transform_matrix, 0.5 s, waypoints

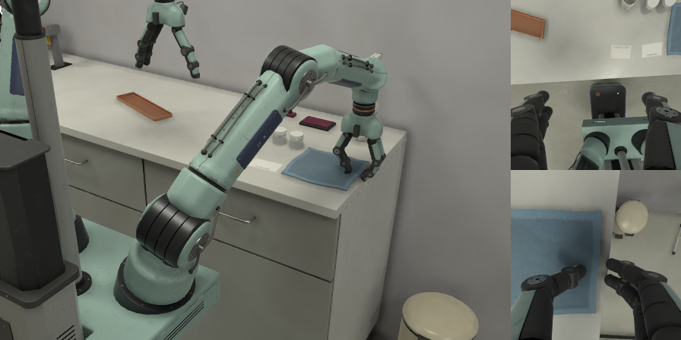R 698 -376 24, 3 -1 -100, 2 -100 1, 31, tips 0 -27 176, 15 26 178, -15 26 178. L 513 140 285, 0 0 -100, 0 -100 0, 152, tips 0 92 177, 15 -91 178, -15 -91 178. Camera -684 -843 766, 77 44 -46, 51 -86 2
right matrix: 0.999 0.023 0.033 0.698 0.023 -1.000 -0.005 -0.376 0.033 0.006 -0.999 0.024; gripper: 0.031; thumb: 0.000 -0.027 0.176; index: 0.015 0.026 0.178; middle: -0.015 0.026 0.178
left matrix: 1.000 0.000 0.000 0.513 0.000 -1.000 0.000 0.140 0.000 0.000 -1.000 0.285; gripper: 0.152; thumb: 0.000 0.092 0.177; index: 0.015 -0.091 0.178; middle: -0.015 -0.091 0.178

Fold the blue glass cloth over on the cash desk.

right matrix: 0.998 0.033 0.044 0.701 0.032 -0.999 0.015 -0.403 0.045 -0.014 -0.999 0.022; thumb: 0.000 -0.028 0.177
